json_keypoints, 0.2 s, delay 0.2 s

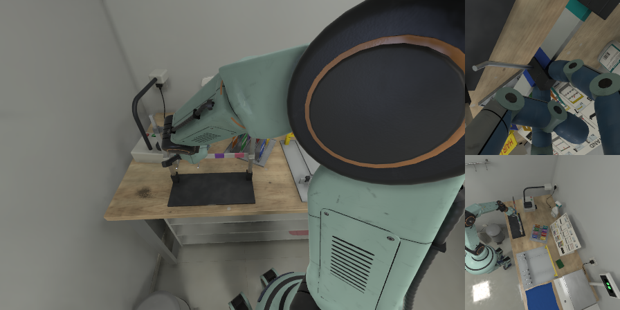R 492 38 182, 51 -28 -81, 72 -37 59, 24, tips 0 29 102, 14 7 148, -14 7 148. Base. Camera 43 167 626, 60 -37 -71, -52 -85 0
{"arm": {"points": [430.3, 72.6, 279.6, 476.1, 46.6, 169.6, 507.7, 30.3, 195.3], "thumb": [0.0, 28.7, 102.1], "index": [14.1, 7.1, 148.3], "middle": [-13.7, 6.7, 148.1]}, "base": [0.0, 0.0, 0.000]}

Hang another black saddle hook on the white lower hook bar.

{"arm": {"points": [430.2, 72.6, 279.7, 474.3, 47.5, 168.3, 509.3, 29.5, 196.8], "index": [17.1, 9.1, 148.3], "middle": [-16.7, 8.7, 148.1]}, "base": [0.1, -0.2, 0.000]}
